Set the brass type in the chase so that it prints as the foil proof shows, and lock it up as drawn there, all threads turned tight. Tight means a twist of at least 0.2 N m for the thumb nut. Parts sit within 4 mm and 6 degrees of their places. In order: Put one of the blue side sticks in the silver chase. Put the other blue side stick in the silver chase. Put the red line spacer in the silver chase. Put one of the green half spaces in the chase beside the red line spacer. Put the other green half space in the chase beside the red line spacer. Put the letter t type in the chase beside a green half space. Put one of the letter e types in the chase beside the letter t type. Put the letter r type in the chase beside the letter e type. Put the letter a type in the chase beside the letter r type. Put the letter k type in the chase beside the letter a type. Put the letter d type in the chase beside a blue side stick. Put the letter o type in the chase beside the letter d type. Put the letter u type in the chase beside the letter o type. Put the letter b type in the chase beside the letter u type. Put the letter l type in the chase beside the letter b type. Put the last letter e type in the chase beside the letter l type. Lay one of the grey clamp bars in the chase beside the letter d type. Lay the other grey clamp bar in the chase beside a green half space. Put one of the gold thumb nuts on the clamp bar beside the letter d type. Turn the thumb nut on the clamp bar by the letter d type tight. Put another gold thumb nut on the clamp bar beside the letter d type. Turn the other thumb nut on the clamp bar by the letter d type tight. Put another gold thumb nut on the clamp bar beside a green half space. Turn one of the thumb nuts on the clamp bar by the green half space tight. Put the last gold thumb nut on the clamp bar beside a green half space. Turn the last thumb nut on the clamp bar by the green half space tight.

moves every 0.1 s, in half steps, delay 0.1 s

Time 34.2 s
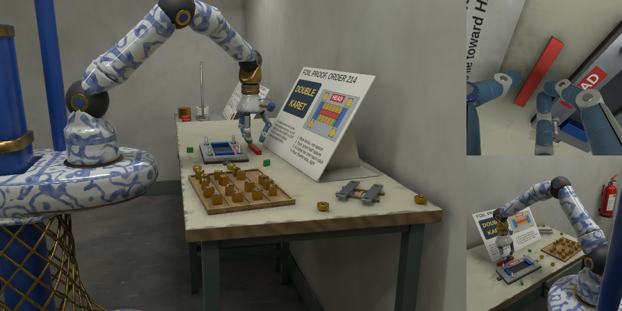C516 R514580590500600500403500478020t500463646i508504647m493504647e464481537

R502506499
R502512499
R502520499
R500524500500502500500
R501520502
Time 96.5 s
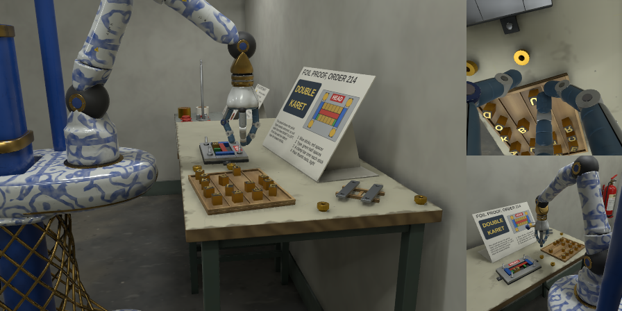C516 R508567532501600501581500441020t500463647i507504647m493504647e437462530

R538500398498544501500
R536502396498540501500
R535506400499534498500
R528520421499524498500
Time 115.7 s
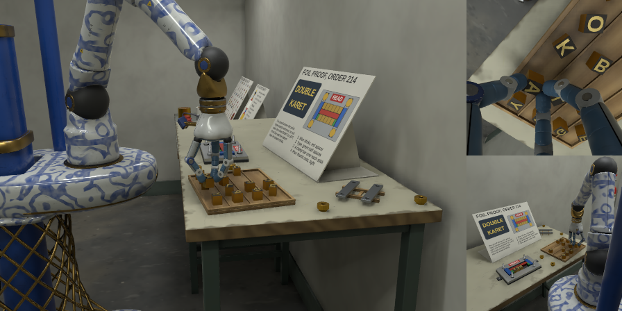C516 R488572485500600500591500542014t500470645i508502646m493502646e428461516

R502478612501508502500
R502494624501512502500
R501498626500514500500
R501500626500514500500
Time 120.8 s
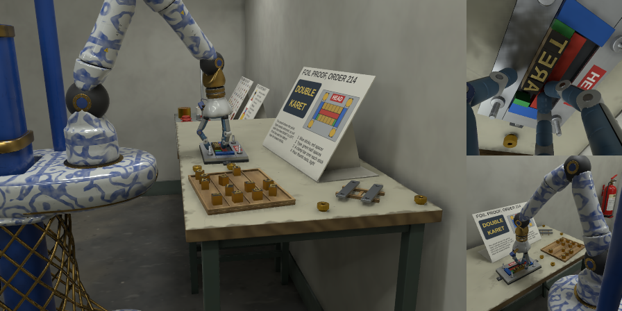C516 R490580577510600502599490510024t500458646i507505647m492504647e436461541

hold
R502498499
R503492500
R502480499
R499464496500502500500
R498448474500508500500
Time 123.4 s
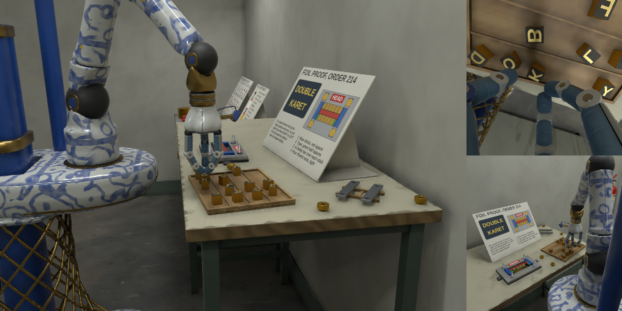C516 R482575490500600501502501400023t500458646i507504647m492504647e428460521

R501506502
hold
hold
Rt500508501
hold
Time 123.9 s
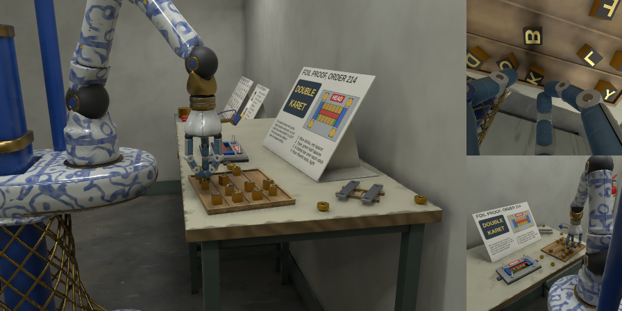C516 R482576490500600500502500400023t500458646i507504647m492504647e428460521

hold
hold
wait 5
R499502498
R500506497
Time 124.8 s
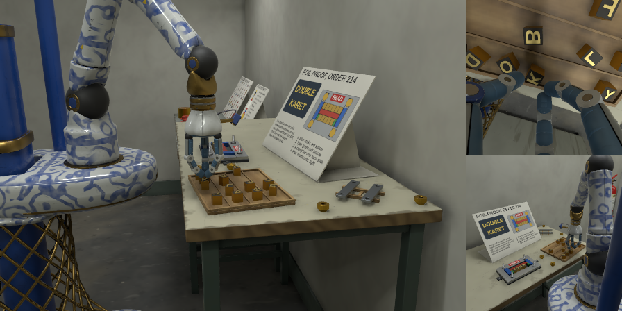C516 R482576490500600500502500400018t500466647i507504647m492504647e429460521

R500510497
R500510497
R499510498
R499512498
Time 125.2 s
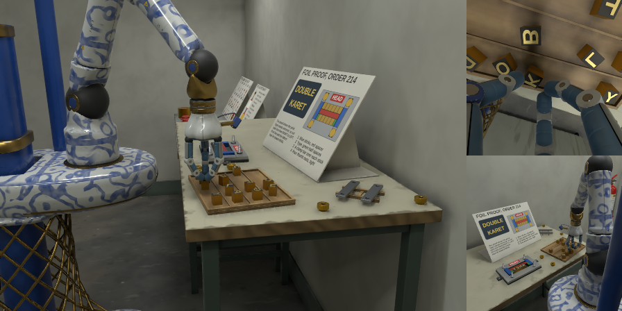C516 R482578490500600500502500400018t500466647i507504647m492504647e430460520

R500510500
hold
R500502497
R500500493
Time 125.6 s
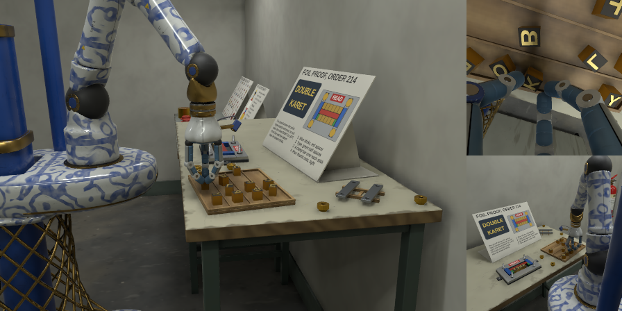C516 R482579490500600500502500400018t500466647i507504647m492504647e431461520

R500500487
R500500487
Rt500501499
Rt500502498
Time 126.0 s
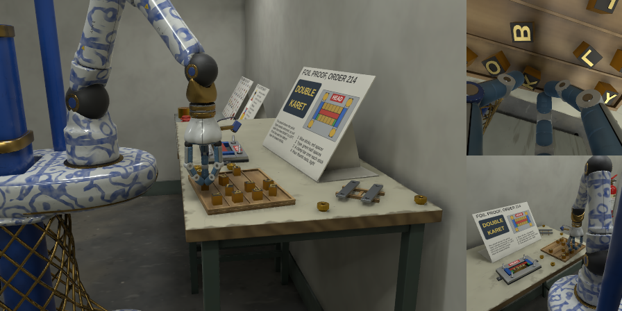C516 R482579488500600500502500400019t500465647i507504647m492504647e431461519

R500500500500498500500t500503498
Rt500503498
Rt500502499
R500498503t500501501
R500498507t500498502
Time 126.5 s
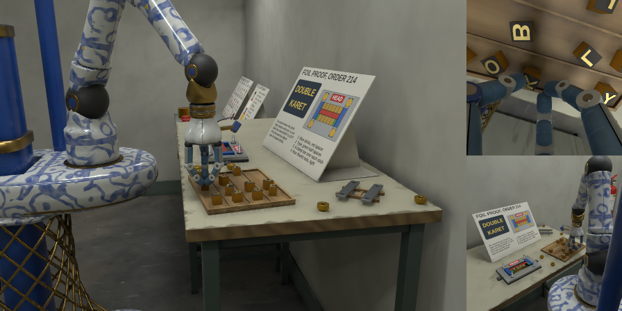C516 R482580488500600500503500400016t500469645i507504647m492504647e431461519

R500500510
R500502507t500498501
R501506502e498502491
R500510500t500499500e501502489
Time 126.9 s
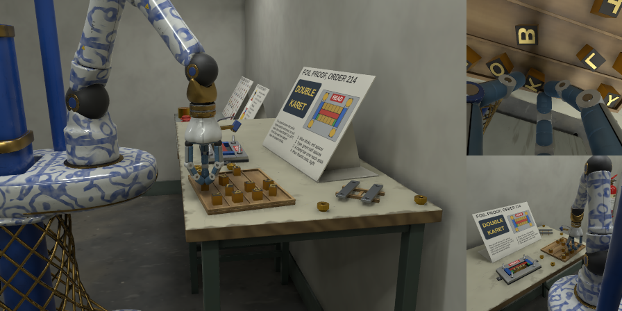C516 R482580489500600500503500400018t500467647i507504647m492504647e431461519

R499510498
hold
hold
hold
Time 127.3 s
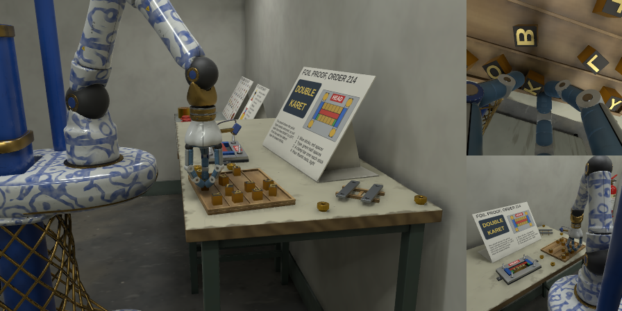C516 R482581489500600500503500400018t500466647i507504647m492504647e432461518

Rt500506500
hold
hold
Rt500506499
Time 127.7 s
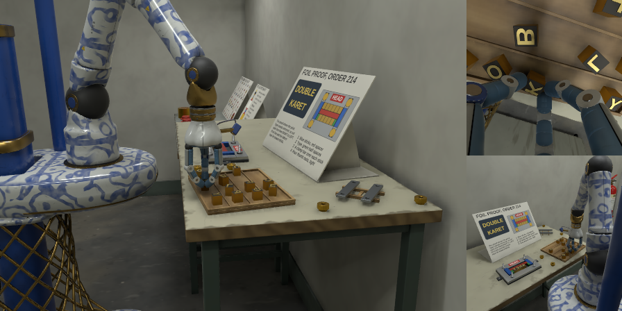C516 R482581489500600500503500400016t500470647i507505647m492505647e432461518

Rt500507499i499499499m501499499
Rt500509498i499498499m502498499
Ri499496498m502496498
Rt500508497i498495498m503495498
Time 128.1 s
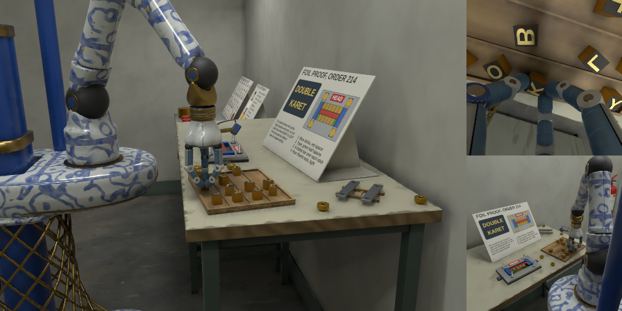C516 R482581489500600500503500400015t500473647i507506647m493506647e432461518

Ri498493497m503493497
Rt500506496i498492497m503492497
hold
hold
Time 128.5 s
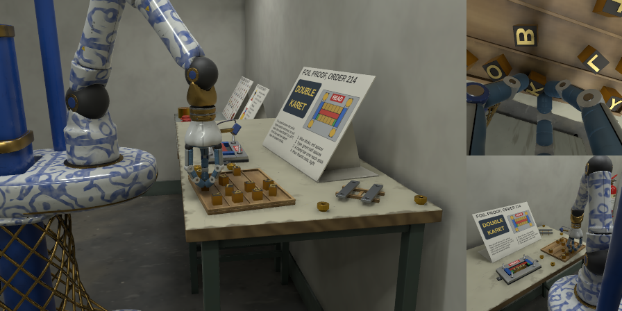C516 R482581489500600500503500400014t500471646i508503646m493504647e432461518

R500484500
R501464504502498499500
R502442519502490499500
R505432539500482500500
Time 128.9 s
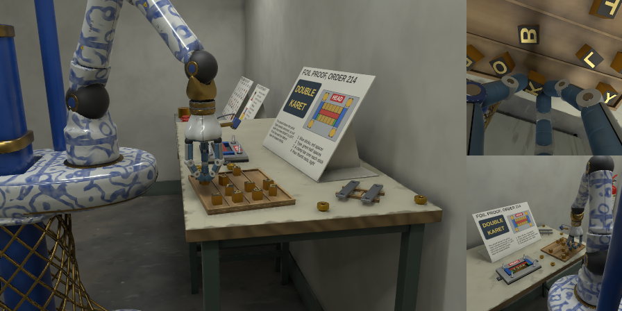C516 R482575490501600501506501400014t500470646i508503646m493503646e427459521

R507448568500470500500
R508474590500456500500
R510490598501446502500
R511496597501440502500
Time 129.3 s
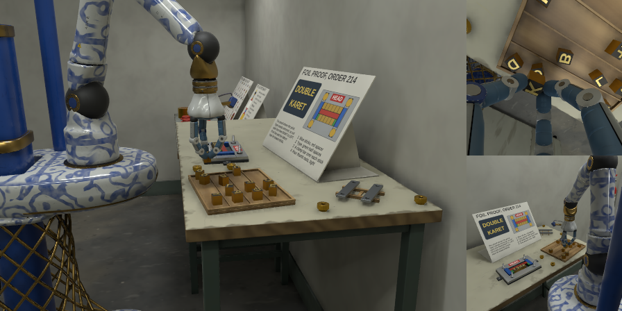C516 R484567505501600500530500404014t500470646i508503646m493503646e422457526

R509500594500438500500
R508500592500436500500
R509498591503434500500
R509500591503432500500
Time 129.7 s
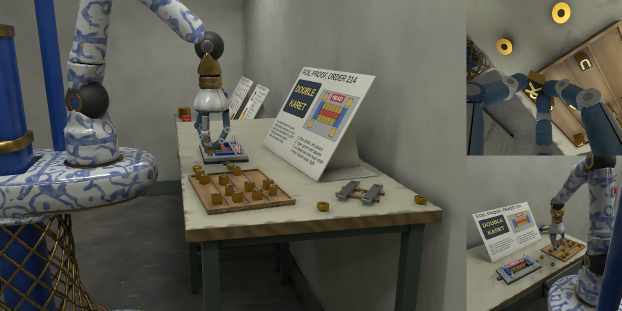C516 R486567528500600500574500432014t500470646i508503646m493503646e420456532

R509500591503434500500
R509498591500434500500
R511498593502438499500
R509500594503442500500
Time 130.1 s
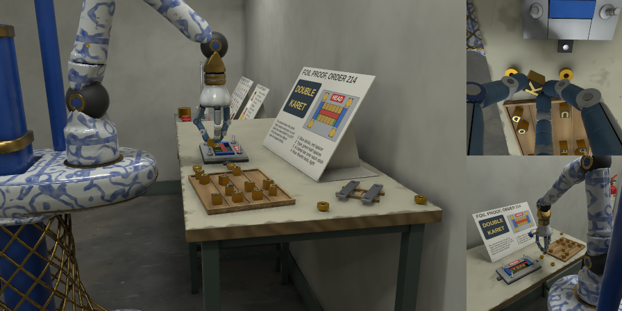C516 R488567547500600499597499474014t500470646i508503646m493503646e423457535

R509502597501446502500
R510504595500452500500
R509512581502466499500
R506522561502478499500
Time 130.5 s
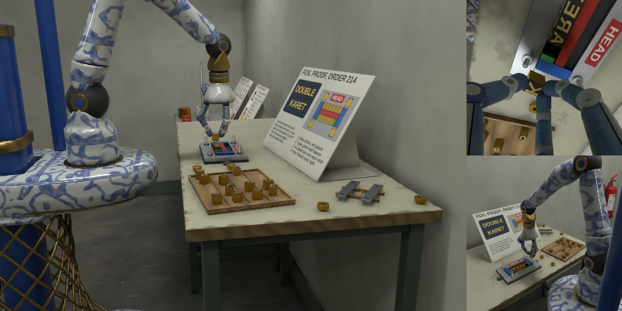C516 R490568567500600499600500508014t500470646i508503646m493503646e430459538

R504528535503488500500
R501526514
R500516503
hold
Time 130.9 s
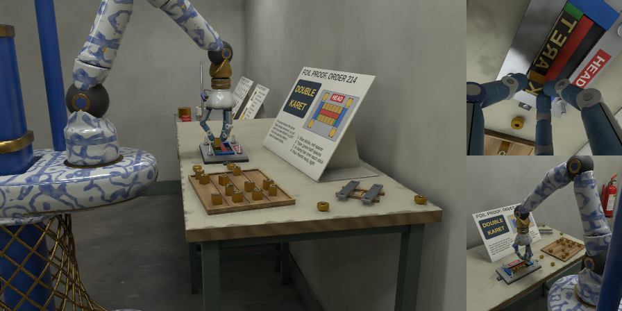C516 R491574572500600500599500514014t500470646i508503646m493503646e435461539

hold
hold
R500502500500502497500
R500506497500506493500
R500508497500506493500
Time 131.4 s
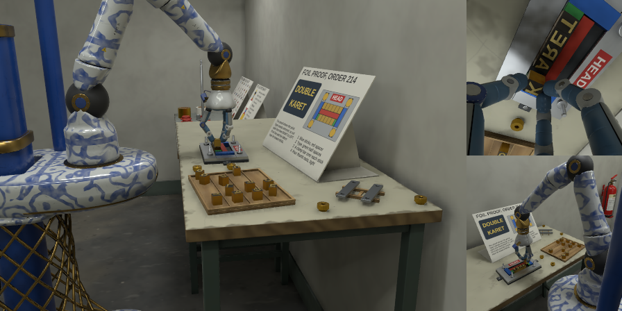C516 R491574572501600501599499512014t500470646i508503646m493503646e434461539

R500508497501502494500
R500508500
R500504503
R500502503
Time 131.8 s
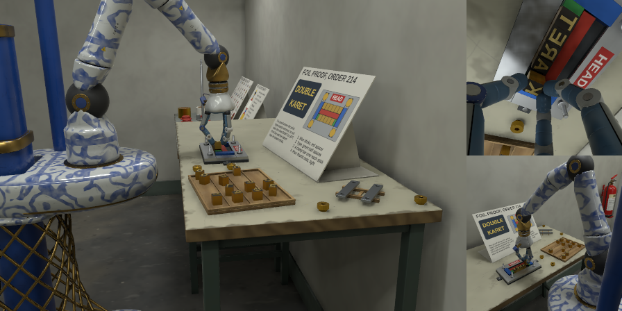C516 R491576571505600501599495511014t500470646i508503646m493503646e434461540

R500506503
R500510500
R500510500
R500506500
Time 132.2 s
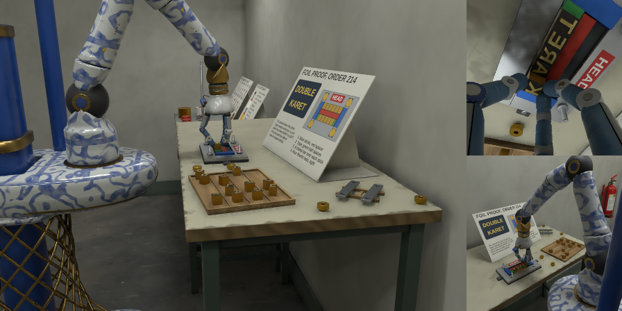C516 R491578572505600501599495511014t500470646i508503646m493503646e435461540

R500506500
R500508500
R502508499
R502506499
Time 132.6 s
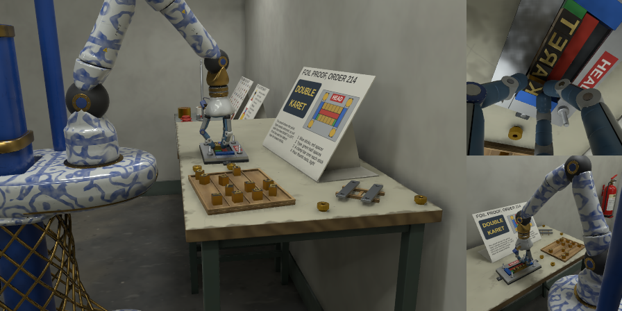C516 R491579572505600501599495511014t500470646i508503646m493503646e436462540

hold
hold
Rt500497500i499501500m500501500
Rt500490500i498502500m500502500
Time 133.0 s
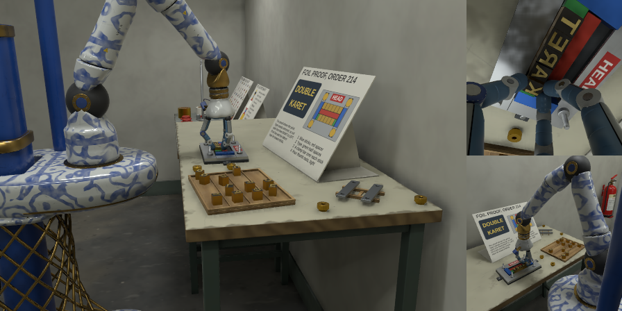C516 R491580572505600501599495511015t500470646i508503646m493503646e437462540

Rt500486500i498503501
Ri498502500m500501500
Rt500498500i499500500
Rt500503501m501499500
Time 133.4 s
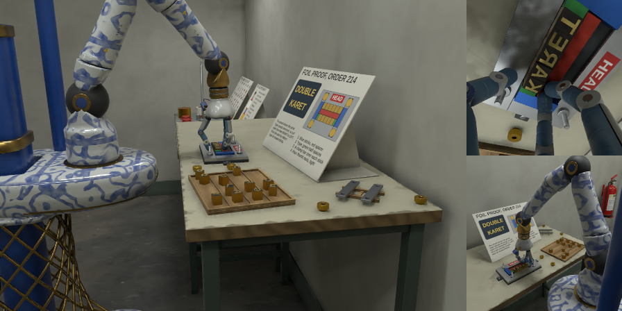C516 R491580572505600501599495511025t500457646i507506647m492505647e437462540

Ri500498500
hold
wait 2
R500498500
R501492502
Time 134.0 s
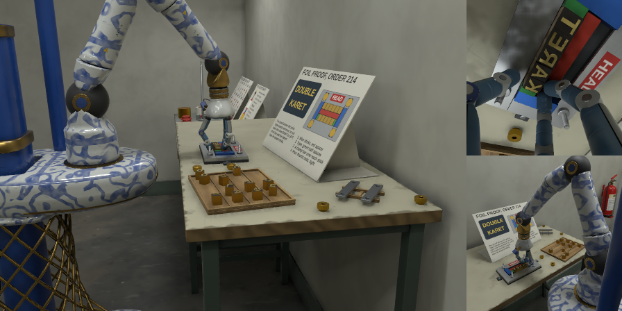C516 R491580572505600501599495511022t500461647i507504647m493504647e437462540

R503478500
R501464494498504501500
R493450475500514500500
R486444453500528500500
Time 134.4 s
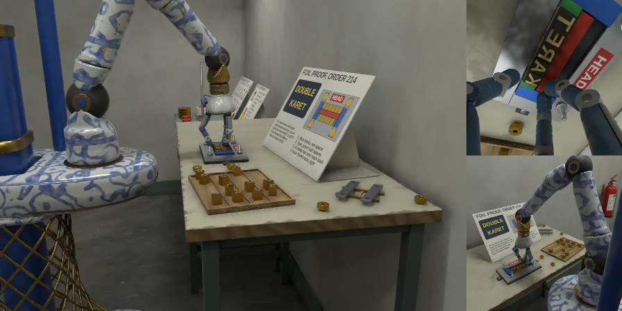C516 R491574571504600500600496508022t500461647i507504647m493504647e431459539

R482460431501548502500
R482480418502564503500
R482496418502574503500
R482500421502580503500
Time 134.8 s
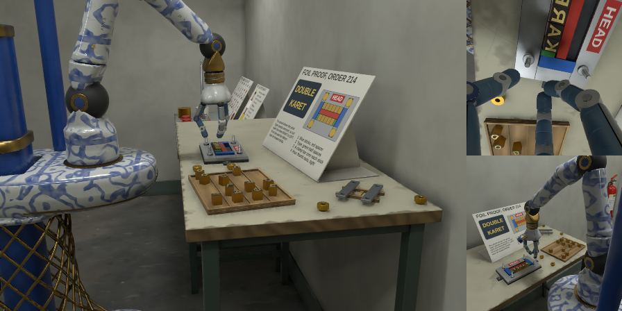C516 R488567556504600500596496471022t500461647i507504647m493504647e421456537

R482500423501582502500
R482498423500584503500
R481500426500584503500
R482500428500584503500
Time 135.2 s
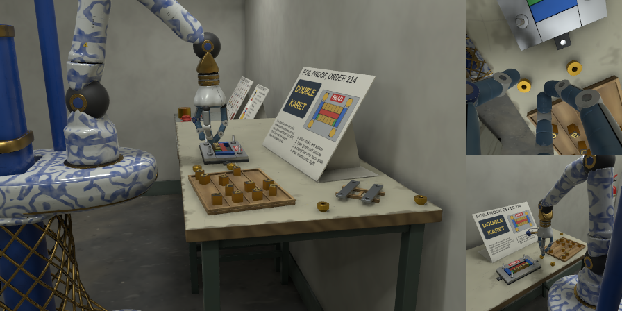C516 R484567539502600500562499421022t500461647i507504647m493504647e417455535

R483500425500584503500
R482500421500580503500
R481502419500576503500
R481506419498568501500
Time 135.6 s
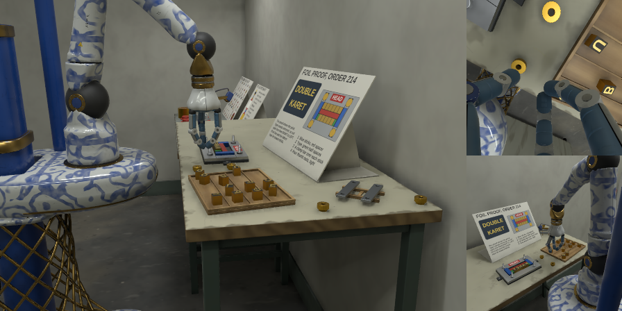C516 R480567523501600501506500400022t500461647i507504647m493504647e415455533

R484520434498552501500
R489532450498536501500
R494536472498518501500
R497530490
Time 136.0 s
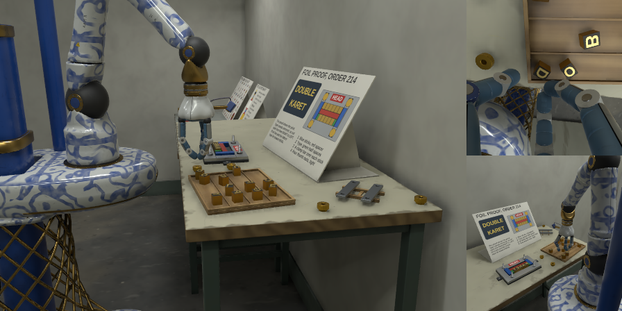C516 R477572510500600501471500404022t500461647i507504647m493504647e419456530

R499518498
hold
R500500500
hold
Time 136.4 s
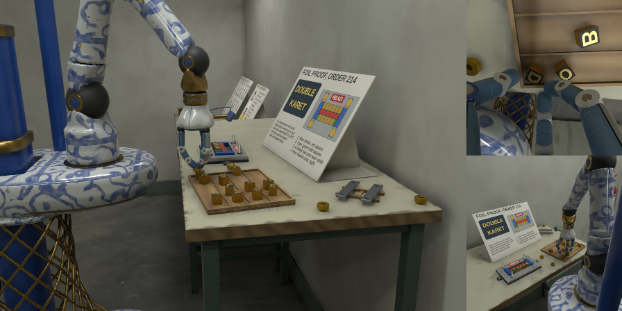C516 R476576509500600500471500404022t500461647i507504647m493504647e421456529

R500500500
R500504500
R500508500
R500512500
R500512500
